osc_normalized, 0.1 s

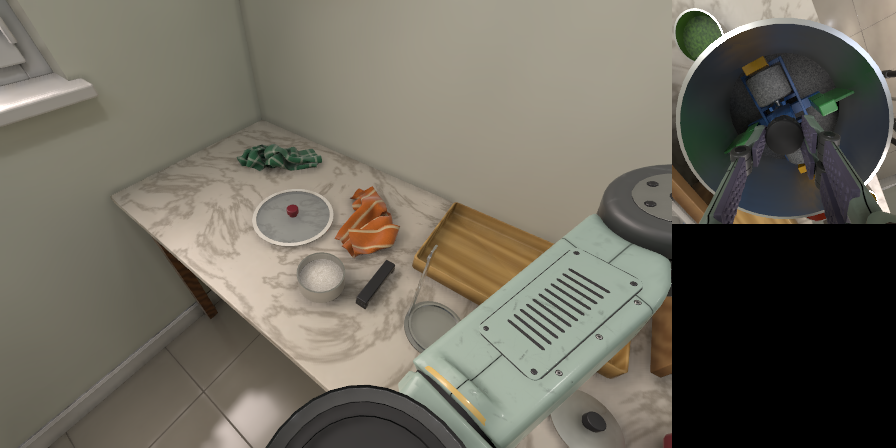R 282 -518 993, 0 -1 -100, -63 78 0, 40. Base. Camera 234 19 1350, 67 17 -73, 24 -97 0

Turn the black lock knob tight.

[0.000, 0.000, 0.000, 0.006, 0.001, -0.341, 0.49, 0.000, 0.000, 0.000]
